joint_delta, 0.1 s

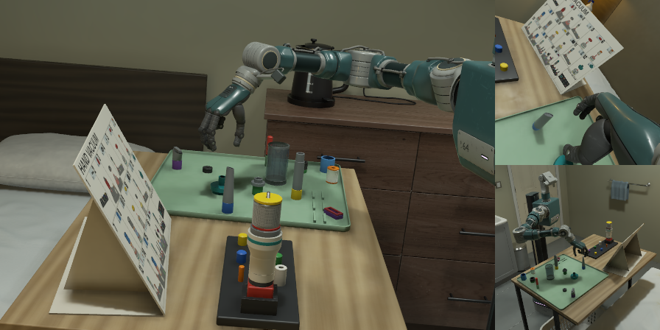R joints 66 78 -60 101 87 -61 1, 537 -353 158, -2 1 -100, 94 34 -2, 54, tips 15 12 124, 23 81 125, 6 81 125, -10 40 66, -22 39 60. Torso joints 648. Base. Camera 880 1192 615, -24 -92 -31, -97 23 7

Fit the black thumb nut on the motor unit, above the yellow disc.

R463529501431561539385499t500500500i500499500r500500500l500500500
